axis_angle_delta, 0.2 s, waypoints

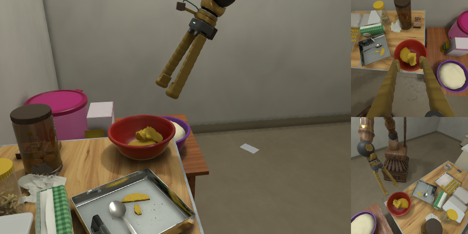R 948 218 218, 29 43 -86, 83 -55 0, 77. Camera 426 906 539, 52 -73 -44, -81 -58 1

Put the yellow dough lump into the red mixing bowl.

position: -0.3 -0.5 1.2; rotation: 0.64 0.76 0.12 0.3; gripper: 8.0
